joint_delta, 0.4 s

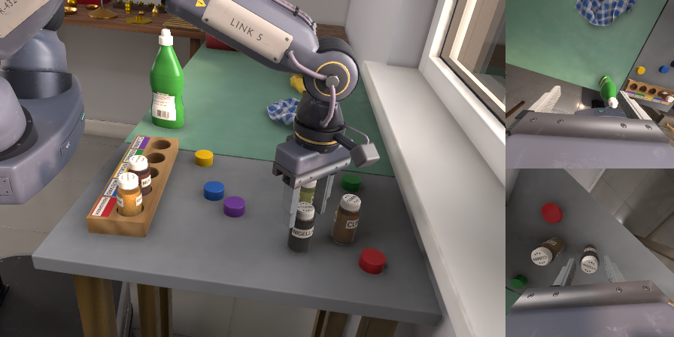R joints 9 49 -11 60 -12 66 48, 593 -377 874, 0 0 -100, -86 -50 0, 54. L joints -19 18 3 80 -20 89 23, 451 157 1111, 0 0 -100, 0 -100 0, 110. Torso joints 477. Base. Camera 415 -882 1259, 15 84 -52, 99 -13 8

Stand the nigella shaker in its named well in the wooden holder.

R505512499507501479500500 B500500500
